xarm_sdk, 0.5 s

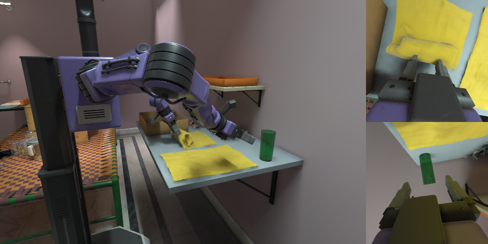R 584 -274 927, 87 0 -50, 0 100 1, 92. L 429 83 858, 47 0 -88, 5 -100 3, 49. Base. Camera 82 -882 1191, 36 90 -26, 93 -37 -1
right.set_servo_cartesian([584.4, -274.4, 927.4, 179.4, 59.9, 179.6])
right.set_gripper_position(831)
left.set_servo_cartesian([428.6, 83.1, 858.1, 178.2, -28.0, 3.9])
left.set_gripper_position(439)
base.move(0.0, 0.0, 0.0)

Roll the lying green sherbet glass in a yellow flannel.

right.set_servo_cartesian([584.5, -274.2, 927.3, 179.4, 59.9, 179.6])
left.set_servo_cartesian([454.6, 84.4, 864.5, 178.2, -28.0, 3.9])
base.move(-0.2, 0.0, 0.0)
